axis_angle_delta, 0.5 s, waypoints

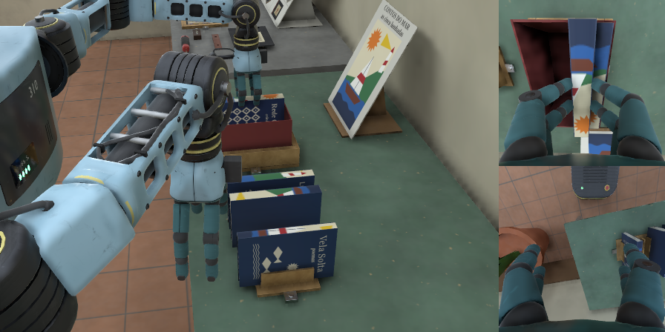R 392 -125 283, 0 0 -100, 0 100 0, 112, tips 19 -66 131, 19 66 131, -19 66 131, -19 -66 131. L 405 560 150, 1 -1 -100, -20 98 -1, 21, tips 19 18 130, 19 -19 130, -19 -19 130, -19 19 130. Base. Camera 496 -691 764, -6 84 -55, 100 6 -2

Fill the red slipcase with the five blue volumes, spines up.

right position: 0.0 0.0 0.0; rotation: 0.28 0.96 0.04 0.1
left position: 0.0 0.0 -0.3; rotation: 0.77 -0.63 0.15 0.1; gripper: 0.6; thumb: 0.0 -1.3 -0.5; index: 0.0 2.2 -1.1; middle: 0.0 2.3 -1.1; ring: 0.0 -2.2 -1.1
base: 0.0 0.0 0.0
